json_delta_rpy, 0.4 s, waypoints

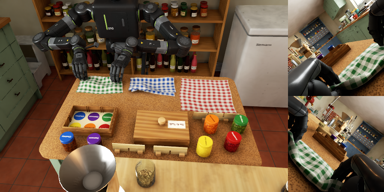R 532 -103 884, 48 15 -87, 82 27 50, 11, tips 15 35 124, 21 61 125, 4 63 125, -12 59 122, -27 61 109. L 543 63 883, 48 -16 -87, -82 27 -50, 1, tips 16 -42 121, 20 -58 124, 4 -59 124, -13 -57 122, -28 -58 109. Base. Camera 1470 339 1590, -75 -10 -66, -10 99 -3

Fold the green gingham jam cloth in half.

{"right": {"position": {"x": 1.0, "y": 0.3, "z": -1.4}, "grip": 0.00, "thumb": {"thumb_x": 3.1, "thumb_y": 28.3, "thumb_z": -13.1}, "index": {"index_x": -1.0, "index_y": -15.3, "index_z": -5.4}, "middle": {"middle_x": 0.0, "middle_y": -8.0, "middle_z": -3.2}, "ring": {"ring_x": 0.0, "ring_y": -2.6, "ring_z": 0.0}, "little": {"little_x": 0.0, "little_y": -2.0, "little_z": 0.0}}, "left": {"position": {"x": 0.9, "y": -0.2, "z": -1.2}, "grip": 0.00, "thumb": {"thumb_x": 2.2, "thumb_y": -18.8, "thumb_z": -7.8}, "index": {"index_x": 0.1, "index_y": 12.2, "index_z": -3.9}, "middle": {"middle_x": 1.0, "middle_y": 6.5, "middle_z": -2.0}, "ring": {"ring_x": 0.0, "ring_y": 0.9, "ring_z": 0.0}, "little": {"little_x": 0.0, "little_y": 1.7, "little_z": 0.0}}, "base": {"forward": 0.0, "left": 0.1, "turn_left": 0.0}}
